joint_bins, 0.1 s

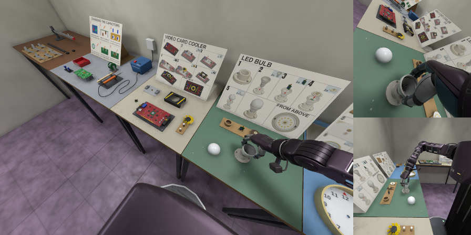R joints 104 55 -128 122 63 -29 30, 433 -117 77, -1 0 -100, 63 77 -1, 47, tips 8 8 104, 19 68 106, 5 67 105, -8 34 48, -18 34 43. Torso joints 616. Base. Camera 115 36 549, 50 32 -80, 54 -84 0

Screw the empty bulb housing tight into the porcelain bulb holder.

116 124 141 137 106 94 176 102 129 128 128 128 128 128 128 128 128 128 128 128 128 128 128 128 128 128 128
